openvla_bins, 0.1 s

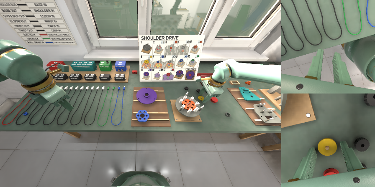R 389 23 588, 0 64 77, 0 -77 64, 48. L -304 53 390, 0 63 78, 85 41 -32, 20. Base. Head 0 51. Camera 494, 0 -63 -78

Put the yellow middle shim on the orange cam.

128 128 128 128 128 128 67 128 128 128 128 128 128 46 128 128 128 128 128
